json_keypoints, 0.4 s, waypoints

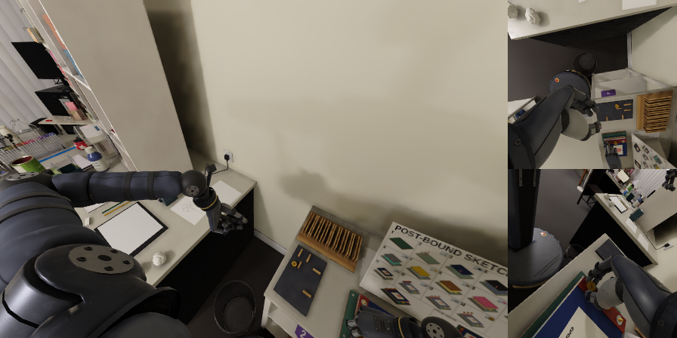R 354 -219 60, 0 0 -100, -14 99 0, 13, tips 12 33 124, 24 60 125, 6 63 125, -10 40 59, -21 40 54. L 388 235 305, 33 -81 -49, 19 -45 87, 17, tips 15 -31 125, 24 -62 126, 6 -63 125, -10 -40 66, -21 -39 60. Base. Camera 124 41 809, 67 37 -64, 48 -88 0
{"right": {"points": [354.0, -218.0, 179.8, 356.2, -235.1, 59.8, 351.5, -202.1, 59.7], "thumb": [12.1, 33.2, 123.9], "index": [23.7, 60.3, 124.5], "middle": [5.9, 62.7, 125.2], "ring": [-9.5, 40.1, 59.4], "little": [-20.7, 39.9, 53.8]}, "left": {"points": [348.1, 331.8, 363.3, 391.4, 226.6, 320.8, 384.6, 243.1, 288.9], "thumb": [14.8, -30.9, 124.6], "index": [24.0, -62.3, 125.6], "middle": [6.4, -62.7, 125.0], "ring": [-9.5, -40.3, 66.3], "little": [-21.0, -38.8, 59.9]}, "base": [0.0, 0.0, 0.000]}

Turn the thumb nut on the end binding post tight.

{"right": {"points": [354.6, -218.9, 179.9, 351.8, -228.9, 59.9, 357.5, -209.7, 59.8], "thumb": [17.5, 46.7, 120.7], "index": [22.8, 56.6, 123.2], "middle": [5.8, 54.7, 122.4], "ring": [-9.5, 41.0, 56.5], "little": [-21.0, 40.9, 51.0]}, "left": {"points": [348.3, 332.1, 363.2, 391.6, 227.0, 320.6, 384.8, 243.4, 288.7], "thumb": [15.5, -31.5, 123.8], "index": [24.0, -62.2, 125.6], "middle": [6.4, -62.8, 125.0], "ring": [-9.5, -40.4, 66.4], "little": [-20.8, -38.8, 59.9]}, "base": [0.0, -0.1, 0.000]}
